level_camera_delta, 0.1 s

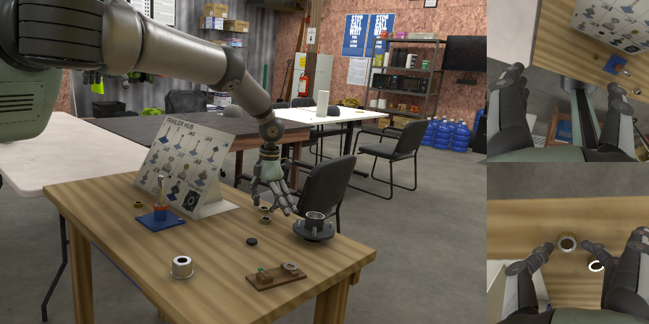R 94 434 1090, 0 100 0, 72 0 -70, 44, tips 0 -32 145, 23 98 133, 0 29 147, -23 103 129. L -406 103 1183, 0 100 0, 86 0 -51, 126, tips 0 76 145, 23 -74 147, 0 -74 147, -23 -74 147. Base. Camera 459, 2 27 96, 100 -6 0

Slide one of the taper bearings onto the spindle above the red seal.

R500505501500500500491t500505500i500504496m500495500r500500500 L500500500500500500500 B500500500
